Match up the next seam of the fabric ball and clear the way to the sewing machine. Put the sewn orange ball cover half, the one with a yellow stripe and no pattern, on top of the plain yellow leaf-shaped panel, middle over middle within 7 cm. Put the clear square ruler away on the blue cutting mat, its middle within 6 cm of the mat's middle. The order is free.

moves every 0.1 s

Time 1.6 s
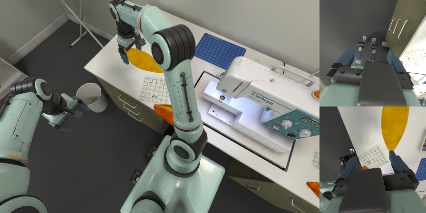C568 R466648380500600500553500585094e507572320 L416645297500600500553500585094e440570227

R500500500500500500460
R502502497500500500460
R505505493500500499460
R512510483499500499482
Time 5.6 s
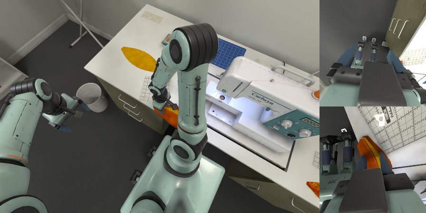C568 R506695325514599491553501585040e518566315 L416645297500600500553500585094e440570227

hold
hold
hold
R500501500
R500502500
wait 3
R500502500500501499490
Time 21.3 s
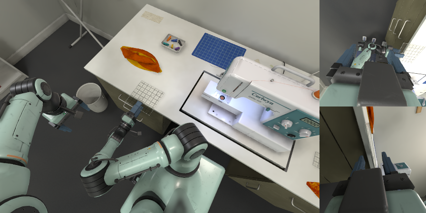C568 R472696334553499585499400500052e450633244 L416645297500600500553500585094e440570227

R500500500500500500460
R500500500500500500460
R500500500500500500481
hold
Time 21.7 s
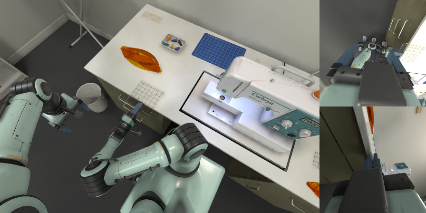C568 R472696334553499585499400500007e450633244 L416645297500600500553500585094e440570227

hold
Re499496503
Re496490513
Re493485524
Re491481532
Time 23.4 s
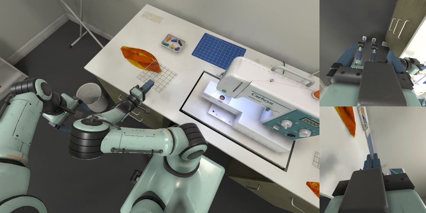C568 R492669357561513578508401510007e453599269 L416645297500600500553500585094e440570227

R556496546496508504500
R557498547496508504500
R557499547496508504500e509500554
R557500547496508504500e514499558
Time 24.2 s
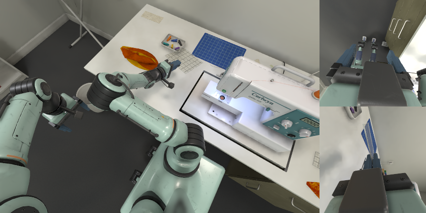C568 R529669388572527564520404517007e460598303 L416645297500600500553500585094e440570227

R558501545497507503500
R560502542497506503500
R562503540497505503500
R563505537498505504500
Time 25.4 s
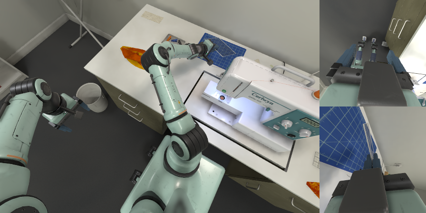C568 R587676420577540549533408522007e496612345 L416645297500600500553500585094e440570227

R519516513500500501500
R510514508
R505510504
hold
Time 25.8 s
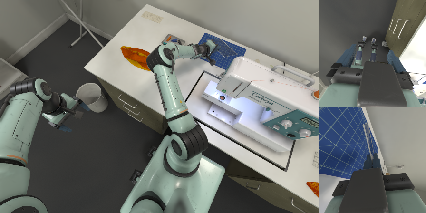C568 R591680423577540550534408522007e501617348 L416645297500600500553500585094e440570227

hold
hold
hold
R500500500500500500540
R500500500500500500540
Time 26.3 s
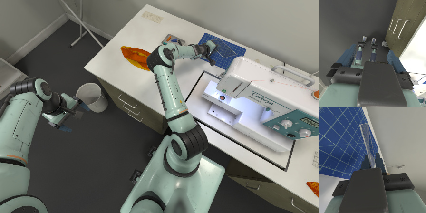C568 R591680423577540550534408522034e501618348 L416645297500600500553500585094e440570227

R500500500500500500540
R500500500500500500540
R500500500500500500535
hold
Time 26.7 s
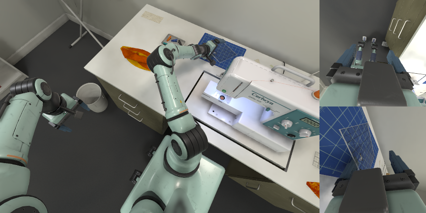C568 R591680423577540550534408522094e501618348 L416645297500600500553500585094e440570227

R498500500499500501500
R496501498498500502500
R491500495497501505500
R485499491495501508500
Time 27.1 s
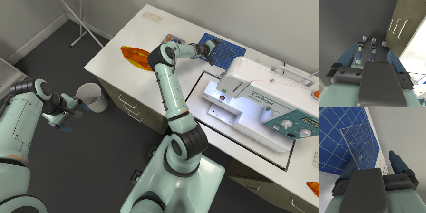C568 R590681422576544548537410524094e502616348 L416645297500600500553500585094e440570227

R476493488493500511500
R468483485492500512500
R462472485493499511500
R460465487494500509500
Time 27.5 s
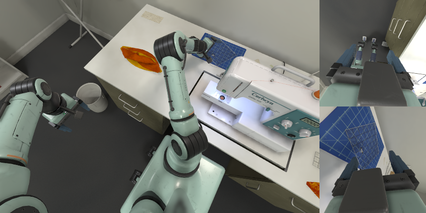C568 R580675417570556545547417530094e508598342 L416645297500600500553500585094e440570227

R465465489496500506500
R473471492497500504500
R482480495
R491489498
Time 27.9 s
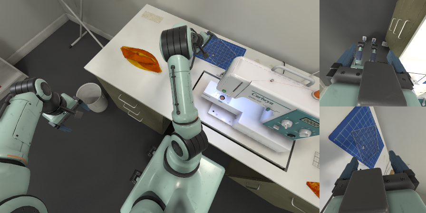C568 R571666415567561543551420533094e512584334 L416645297500600500553500585094e440570228

hold
hold
hold
hold
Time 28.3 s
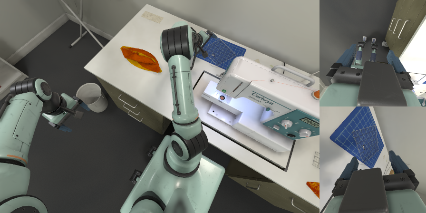C568 R570665415567561543551421533094e513583334 L416645297500600500553500585094e440570227

hold
hold
hold
hold
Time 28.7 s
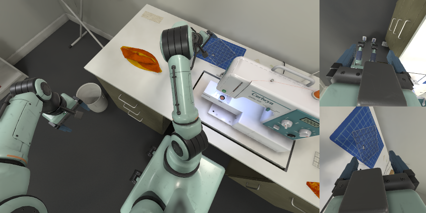C568 R571665415567561543551421533094e513583334 L416645297500600500553500585094e440570227

done
